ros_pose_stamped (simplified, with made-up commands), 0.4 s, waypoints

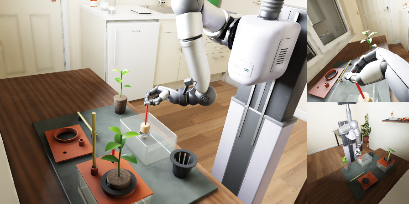R 424 -126 152, 92 -14 -36, -13 -99 5, 2, tips 18 20 105, 17 34 96, 4 36 94, -7 24 62. Base. Camera 868 492 551, -54 -70 -46, -82 57 10
pose: {position: {x: 0.4238, y: -0.1258, z: 0.1525}, orientation: {x: 0.822, y: -0.037, z: 0.565, w: 0.057}}
gripper: {position: 0.0019}
thumb: {thumb_x: 0.0185, thumb_y: 0.0202, thumb_z: 0.1054}
index: {index_x: 0.0168, index_y: 0.0338, index_z: 0.0956}
middle: {middle_x: 0.0042, middle_y: 0.0356, middle_z: 0.0945}
ring: {ring_x: -0.0070, ring_y: 0.0237, ring_z: 0.0623}
base: {forward: 0.0000, left: 0.0000, turn_left: 0.000}

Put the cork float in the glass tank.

pose: {position: {x: 0.4238, y: -0.1258, z: 0.1405}, orientation: {x: 0.820, y: -0.036, z: 0.568, w: 0.058}}
gripper: {position: 0.0000}
thumb: {thumb_x: 0.0188, thumb_y: 0.0220, thumb_z: 0.1052}
index: {index_x: 0.0168, index_y: 0.0340, index_z: 0.0956}
middle: {middle_x: 0.0038, middle_y: 0.0350, middle_z: 0.0941}
ring: {ring_x: -0.0071, ring_y: 0.0239, ring_z: 0.0640}
base: {forward: 0.0005, left: -0.0004, turn_left: 0.000}
